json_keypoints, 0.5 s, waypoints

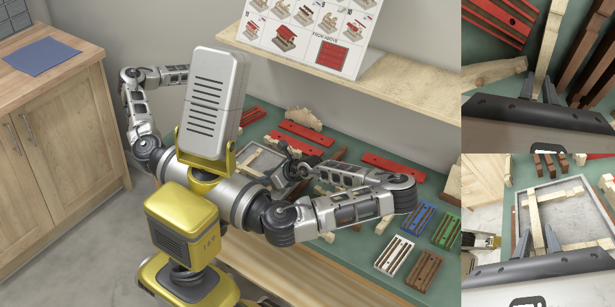R 316 19 45, 0 78 -62, 100 0 0, 29. L 479 359 21, 0 0 -100, -100 -5 0, 17. Base. Camera -650 -665 1198, 57 48 -66, 62 -79 -4
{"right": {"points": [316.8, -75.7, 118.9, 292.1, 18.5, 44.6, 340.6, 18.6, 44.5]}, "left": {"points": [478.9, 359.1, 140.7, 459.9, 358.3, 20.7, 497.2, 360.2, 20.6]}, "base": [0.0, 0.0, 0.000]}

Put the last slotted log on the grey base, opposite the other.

{"right": {"points": [318.1, -79.7, 144.1, 293.5, 12.7, 67.6, 342.0, 12.9, 67.6]}, "left": {"points": [474.1, 350.1, 171.0, 463.2, 350.0, 51.1, 483.2, 350.6, 50.9]}}
